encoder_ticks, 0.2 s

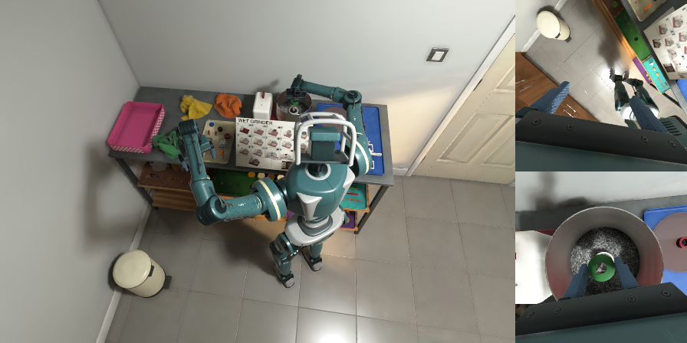R joints 94 37 -102 70 -104 72 64, 639 -296 200, 33 -17 -93, -47 -88 0, 47. L joints 15 135 9 99 139 -104 13, 295 393 518, 0 0 -100, 0 -100 0, 110. Torso joints 492. Base. Camera -458 485 1578, 48 -22 -85, -48 -88 -4
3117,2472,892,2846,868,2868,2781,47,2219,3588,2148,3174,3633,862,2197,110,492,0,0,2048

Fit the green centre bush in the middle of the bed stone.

3084,2470,885,2844,849,2835,2796,37,2219,3588,2148,3175,3633,862,2197,110,492,0,0,2048
